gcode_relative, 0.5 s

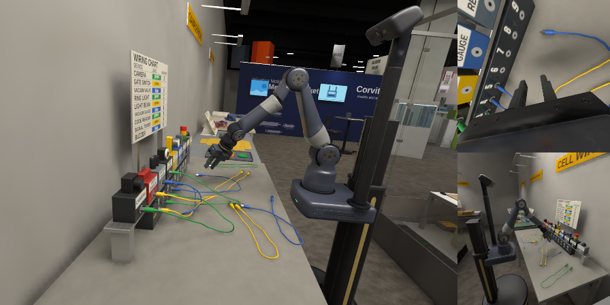R 592 -25 112, 50 -18 -85, -70 -65 -28, 30. Base. Camera 505 1039 474, 0 -97 -26, -100 -2 9

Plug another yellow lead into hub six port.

G91 G1 X-89.0 Y-117.1 Z-2.6 A-4.6 B4.8 C-31.8 S30.0
